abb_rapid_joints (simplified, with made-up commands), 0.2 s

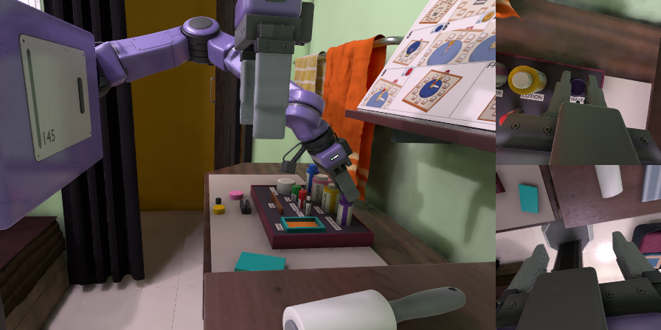R joints 151 46 54 119 -19 -101 89, 390 -167 297, 0 0 -100, 0 -100 0, 94. L joints 115 23 49 92 61 53 -116, 647 115 114, 57 -1 -82, 0 -100 1, 23. Torso joints 682. Base. Camera 331 -499 333, 14 96 -25, 99 -14 4
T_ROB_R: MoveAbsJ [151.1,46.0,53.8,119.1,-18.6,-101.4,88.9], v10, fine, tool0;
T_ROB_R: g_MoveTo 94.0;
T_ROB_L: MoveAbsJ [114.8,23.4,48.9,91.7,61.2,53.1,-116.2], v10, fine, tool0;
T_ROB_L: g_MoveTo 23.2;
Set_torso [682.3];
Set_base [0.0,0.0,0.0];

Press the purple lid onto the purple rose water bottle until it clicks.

T_ROB_R: MoveAbsJ [150.4,45.5,53.8,118.2,-18.7,-101.3,88.5], v20, fine, tool0;
T_ROB_L: MoveAbsJ [112.0,22.7,48.2,89.9,60.0,51.3,-114.9], v60, fine, tool0;
T_ROB_L: g_MoveTo 0.0;
